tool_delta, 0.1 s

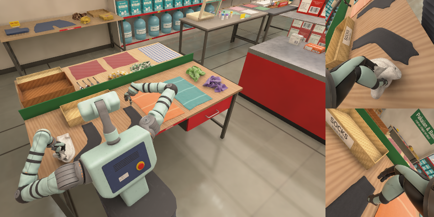R -273 967 1244, 0 100 0, -65 0 76, 50, tips 13 8 105, 17 71 105, 4 71 106. L -634 1005 751, -11 95 -30, -34 -32 -89, 4, tips 12 -28 105, 18 -45 106, 1 -44 105. Base. Camera 1814, 0 64 77, 100 0 0

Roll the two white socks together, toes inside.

R500500500500500500501t500500500i500499500m500500500 L499494498489500499496t505465482i498521488m504511493 B500500500
